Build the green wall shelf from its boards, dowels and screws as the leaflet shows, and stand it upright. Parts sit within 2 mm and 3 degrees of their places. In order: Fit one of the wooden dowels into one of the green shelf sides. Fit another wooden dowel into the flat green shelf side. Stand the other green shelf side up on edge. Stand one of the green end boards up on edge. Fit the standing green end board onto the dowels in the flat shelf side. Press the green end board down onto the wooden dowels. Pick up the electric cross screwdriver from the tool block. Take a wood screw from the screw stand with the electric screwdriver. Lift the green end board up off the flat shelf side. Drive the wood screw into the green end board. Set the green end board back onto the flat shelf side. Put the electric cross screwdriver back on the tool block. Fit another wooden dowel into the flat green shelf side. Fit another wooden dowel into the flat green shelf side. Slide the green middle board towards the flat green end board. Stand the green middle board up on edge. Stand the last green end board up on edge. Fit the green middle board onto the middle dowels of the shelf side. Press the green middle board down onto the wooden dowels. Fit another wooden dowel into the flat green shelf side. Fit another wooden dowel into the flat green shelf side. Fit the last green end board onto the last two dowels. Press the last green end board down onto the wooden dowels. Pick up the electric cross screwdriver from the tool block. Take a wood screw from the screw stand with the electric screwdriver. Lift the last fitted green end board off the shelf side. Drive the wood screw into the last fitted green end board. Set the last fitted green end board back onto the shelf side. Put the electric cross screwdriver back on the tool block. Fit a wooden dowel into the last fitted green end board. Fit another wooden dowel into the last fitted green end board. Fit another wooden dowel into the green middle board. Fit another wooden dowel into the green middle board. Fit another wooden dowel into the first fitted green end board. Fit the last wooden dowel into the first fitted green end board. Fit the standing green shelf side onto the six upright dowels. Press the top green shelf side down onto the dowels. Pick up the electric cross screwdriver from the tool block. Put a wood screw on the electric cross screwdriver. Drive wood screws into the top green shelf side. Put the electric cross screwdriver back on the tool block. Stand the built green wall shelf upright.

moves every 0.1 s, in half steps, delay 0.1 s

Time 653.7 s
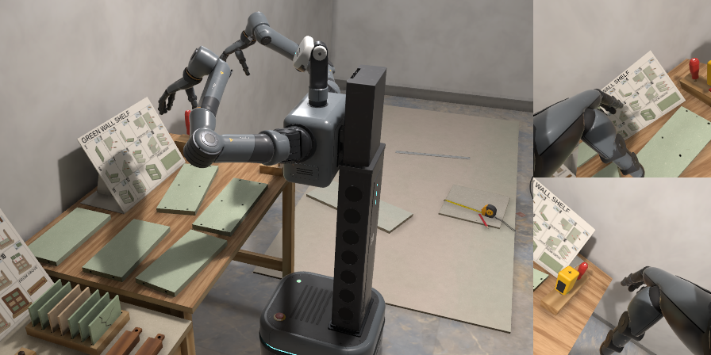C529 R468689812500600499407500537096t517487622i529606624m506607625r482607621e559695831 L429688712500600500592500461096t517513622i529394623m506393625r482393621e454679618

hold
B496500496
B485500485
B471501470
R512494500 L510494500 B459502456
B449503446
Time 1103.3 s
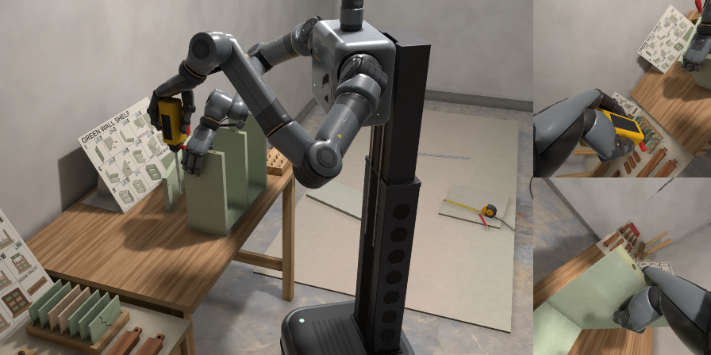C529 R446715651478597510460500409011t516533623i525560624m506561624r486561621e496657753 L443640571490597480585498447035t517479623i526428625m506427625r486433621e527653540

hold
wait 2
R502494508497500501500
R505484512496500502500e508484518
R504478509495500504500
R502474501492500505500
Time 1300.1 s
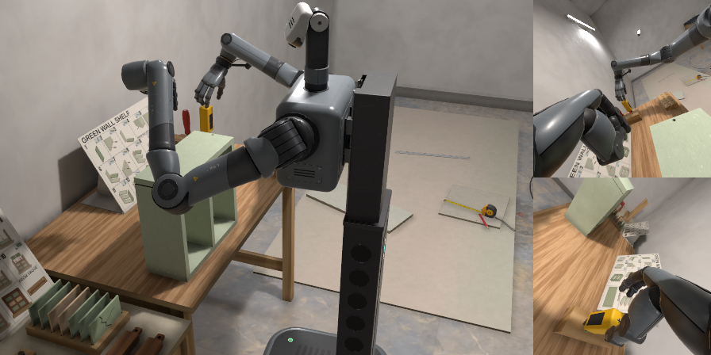C529 R447708781479597515443500418069t517504623i528590625m506590625r484590621e535679742 L430663660515595528483531406000t523456581i523453624m506456575r487460567e441682559

R485540511
R481556511
R481562511
R483564511
R487562511
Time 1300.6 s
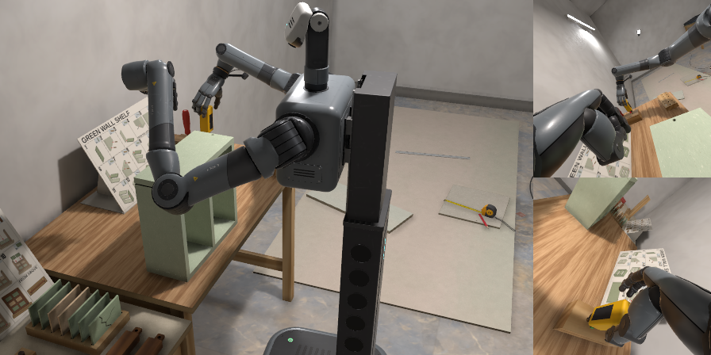C529 R443722784479597514443500418069t517504623i528590625m506590625r484590621e528682740 L430663660515595528483531406000t523456581i523453624m506456575r487460567e441682559

R487556507
R490546505
R492536505
R496526504
R498512502
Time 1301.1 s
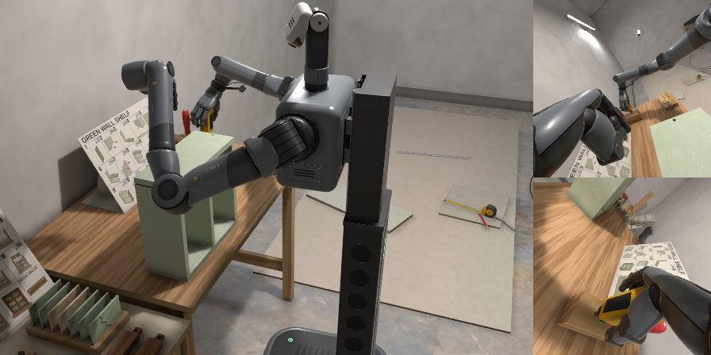C529 R440734785478597514443500418069t517504623i528590625m506590625r484590621e522683738 L430663660515595528483531406000t523456581i523453624m506456575r487460567e441682559

hold
R500506502
Rt500503500i500496500m500497500r500497500
Rt500506500i499494500m500495500r500495500
Rm500495500r500495500
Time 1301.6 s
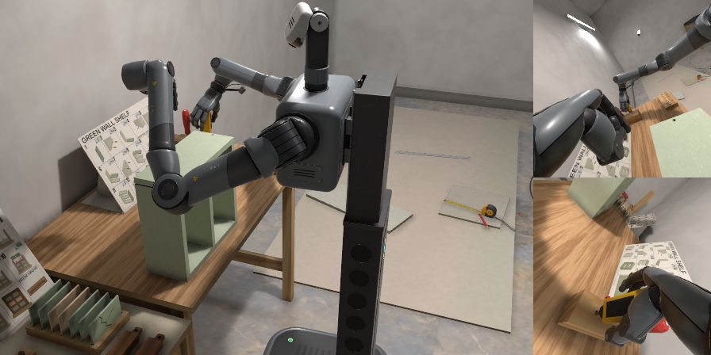C529 R440734785478597515443500418064t517506623i527587625m506588625r484588621e522683737 L430663660515595528483531406000t523456581i523453624m506456575r487460567e441682559

Rt500505500i499495500m500495500r500495500
Rt500505500i499495500m500495500r500495500
Ri499495500m500495500r500495500
Rt500504500i500495500m500495500r500495500
Rt500504500i500495500m500495500r500495500
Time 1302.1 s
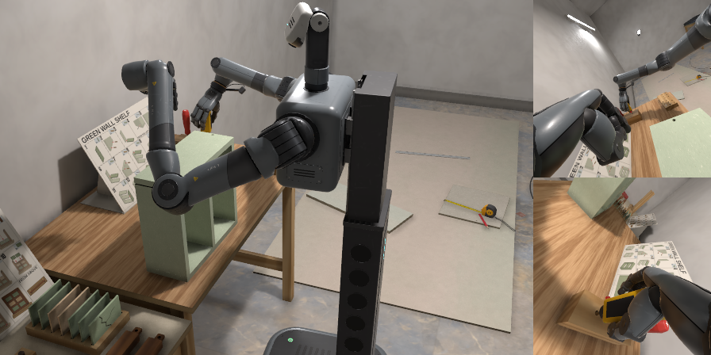C529 R440734785478597515443500418051t517512623i526579625m506581625r484580621e522683737 L430663660515595528483531406000t523456581i523453624m506456575r487460567e441682559

Rt500499500i500495500m500499500r500495500
Ri500495500r500495500
Ri500495500m500501500r500495500
Ri500495500r500495500
Ri500495500r500495500
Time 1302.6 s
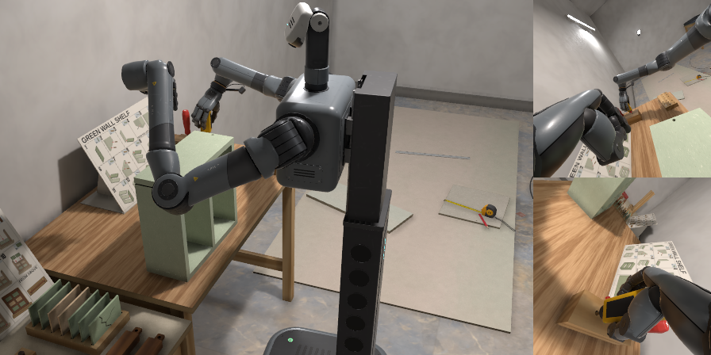C529 R440734785478597515443500418049t517511624i526572625m506581625r485573621e522683737 L430663660515595528483531406000t523456581i523453624m506456575r487460567e441682559

Rt501512499i500495499m500496499r500498500
Rt503536492i499482495m500489498
Rt506554479i498471489m500483496
Rt507557473i497467486m500482494r501491498
Rt508557472i497465485m500478494r501490497
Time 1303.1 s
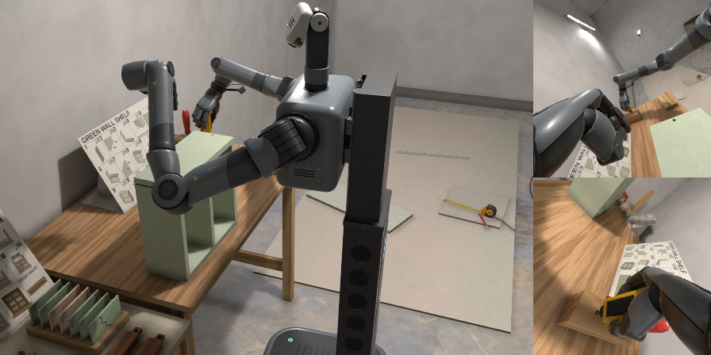C529 R441734786479597515443500418041t516517623i526571624m506579624r485569621e522683737 L430663660515595528483531406000t523456581i523453624m506456575r487460567e441682559

Rt509557471i497464484m500477493
Rt509557471i497463484r500496500
Rm500477493r500499501
R500498500t509555473i497465485m500478493
R500482500t509557471i497463484m500477493r500504502
R500464500t508553476i497466486m500479494r499505502
